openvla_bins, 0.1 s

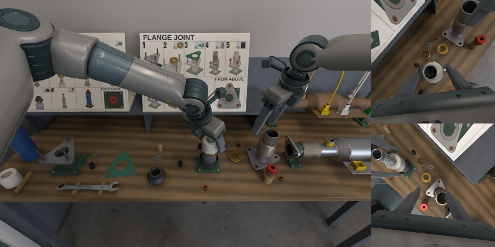R 268 5 625, -10 67 74, 81 -37 45, 80. L 92 68 653, 29 52 81, 71 46 -54, 80. Base. Head 0 40. Camera 595, 0 -77 -64

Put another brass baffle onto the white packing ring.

118 126 130 126 128 126 159 122 124 123 128 128 126 160 128 128 128 128 128
